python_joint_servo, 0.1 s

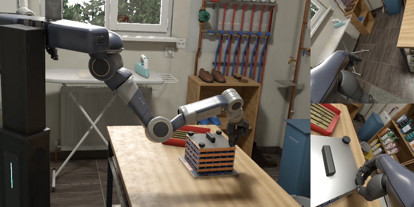R joints 71 48 -32 65 49 -79 -42, 468 -573 140, 0 0 -100, 100 5 0, 16, tips 12 30 124, 24 62 126, 5 61 124, -9 41 57, -21 41 52. L joints -94 -66 144 125 79 -113 18, 336 357 364, 0 0 -100, -100 0 0, 96, tips 15 12 123, 21 -106 124, 4 -106 125, -13 -107 122, -28 -104 102. Torso joints 658. Base. Camera -1060 -1127 746, 82 50 -28, 54 -84 6
right.servo_j([1.248, 0.835, -0.560, 1.139, 0.861, -1.387, -0.740])
right.gripper.move(0.016)
right.move_thumb(0.012, 0.030, 0.124)
right.move_index(0.024, 0.062, 0.126)
right.move_middle(0.005, 0.061, 0.124)
right.move_ring(-0.009, 0.041, 0.057)
right.move_little(-0.021, 0.041, 0.052)
left.servo_j([-1.649, -1.155, 2.508, 2.176, 1.380, -1.969, 0.323])
left.gripper.move(0.096)
left.move_thumb(0.015, 0.012, 0.123)
left.move_index(0.021, -0.106, 0.124)
left.move_middle(0.004, -0.106, 0.125)
left.move_ring(-0.013, -0.107, 0.122)
left.move_little(-0.028, -0.104, 0.102)
torso.move(0.658)
base.move(0.000, 0.000, 0.000)

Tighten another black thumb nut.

right.servo_j([1.242, 0.757, -0.563, 1.275, 0.664, -1.333, -0.418])
right.gripper.move(0.002)
right.move_thumb(0.022, 0.062, 0.111)
right.move_index(0.020, 0.044, 0.119)
right.move_middle(0.005, 0.048, 0.118)
right.move_ring(-0.010, 0.042, 0.056)
right.move_little(-0.021, 0.042, 0.051)
left.servo_j([-1.648, -1.155, 2.508, 2.176, 1.379, -1.969, 0.322])
